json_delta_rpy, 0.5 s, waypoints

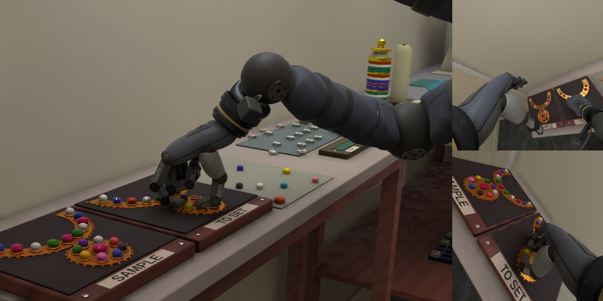R 603 -68 20, 0 0 -100, 97 24 0, 10, tips 18 29 107, 18 62 108, 6 45 64, -10 43 57, -22 41 52. L 611 11 365, 0 0 -100, -100 0 0, 96, tips 15 12 123, 21 -106 124, 4 -106 125, -13 -107 122, -28 -104 102. Camera 264 829 360, 29 -92 -25, -95 -31 4

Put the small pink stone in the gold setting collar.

{"right": {"position": {"x": -22.5, "y": -47.4, "z": 25.2}, "grip": 0.09, "thumb": {"thumb_x": 0.0, "thumb_y": 1.0, "thumb_z": 0.0}, "index": {"index_x": 0.0, "index_y": 2.0, "index_z": 0.0}, "middle": {"middle_x": 0.0, "middle_y": -0.9, "middle_z": 9.2}, "ring": {"ring_x": 0.1, "ring_y": -1.1, "ring_z": 7.1}, "little": {"little_x": 0.6, "little_y": -1.7, "little_z": 6.1}}, "left": {"position": {"x": 0.0, "y": 0.1, "z": 0.0}}}
